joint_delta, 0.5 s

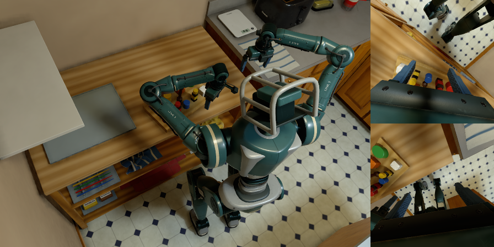R joints 149 29 -121 100 -42 87 -124, 386 -123 291, 1 0 -100, 0 -100 0, 110. L joints 103 35 -77 125 111 -99 -49, 311 95 182, 1 -1 -100, -62 78 -1, 80. Torso joints 329. Base. Camera -404 555 1299, 47 -23 -85, -29 -95 10

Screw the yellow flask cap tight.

done
